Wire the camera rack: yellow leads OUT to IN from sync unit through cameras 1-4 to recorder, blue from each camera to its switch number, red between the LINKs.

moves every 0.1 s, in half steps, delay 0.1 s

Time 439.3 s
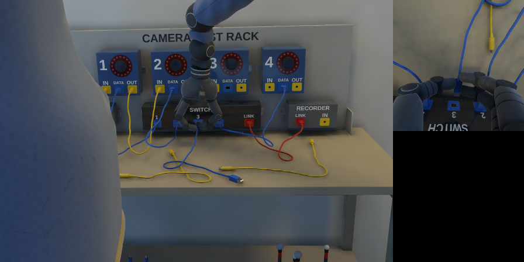C517 R498608605492599513400492496007t500484659i515511659m485515660e557473510

R500494515
hold
hold
R497498499502500499500
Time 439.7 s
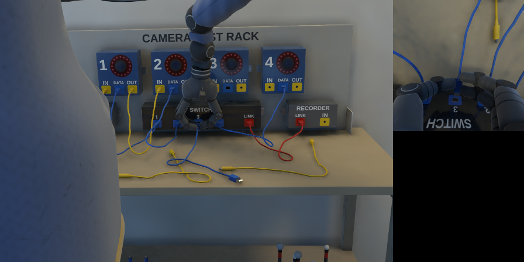C517 R498609610492599514400492496007t500484659i515511659m485515660e554474512

hold
hold
hold
hold
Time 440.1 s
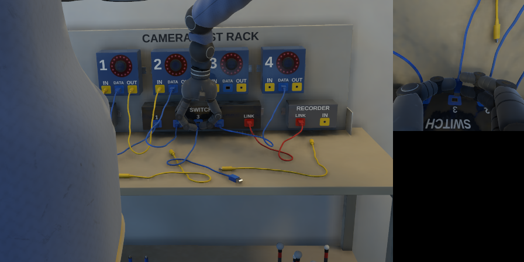C517 R498609610492599515400492496007t500484659i515511659m485515660e554474512

R501496497
hold
hold
hold
R500496504500504500500
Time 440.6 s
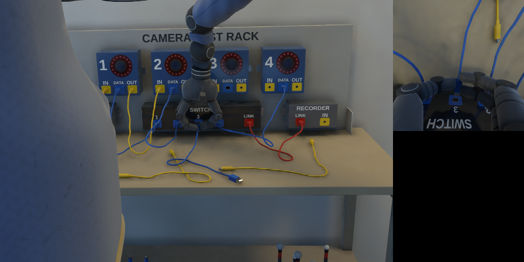C517 R498609610492599515400492496007t500484659i515511659m485515660e554474511

R500496511497506499500
R499496513497506499500
R499496513497504499500
R502496510
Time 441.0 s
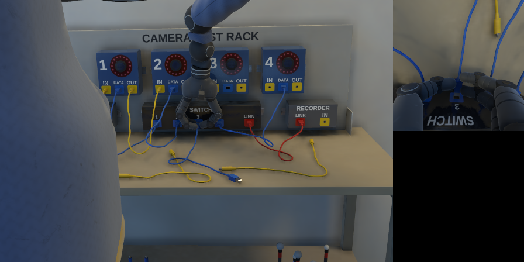C517 R498609612493599513400493500007t500484659i515511659m485515660e552474513

R498496507500502500500
R500496504
R498496505
R498496507
